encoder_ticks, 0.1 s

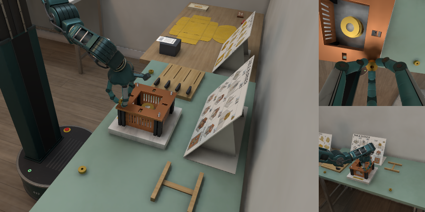R joints 31 47 46 39 -99 84, 567 -209 149, 0 -1 -100, -35 -94 1, 22, tips 0 -19 152, 16 9 152, -17 10 152. Torso joints 811. Base. Camera 933 -936 768, -23 75 -62, 94 33 5
2395,2585,2575,2496,919,3008,22,0,-19,152,16,9,152,-17,10,152,811,0,0,2048

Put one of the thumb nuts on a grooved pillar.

2395,2586,2563,2495,927,3001,6,0,-11,148,3,4,146,-4,3,146,811,0,0,2048
